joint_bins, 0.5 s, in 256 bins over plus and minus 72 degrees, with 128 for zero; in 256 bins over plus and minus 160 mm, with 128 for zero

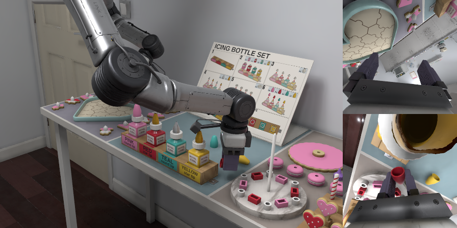R joints 29 35 -55 79 -132 75 31, 468 -273 53, -4 1 -100, -4 100 2, 26. L joints -21 45 -30 122 75 -80 33, 114 181 140, -50 -59 -64, 19 -79 59, 94. Torso joints 693. Base. Camera 363 -1196 570, -6 92 -38, 100 6 0

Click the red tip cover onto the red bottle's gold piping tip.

108 159 136 179 124 75 101 46 128 128 128 128 128 128 128 255 128 128 128 128
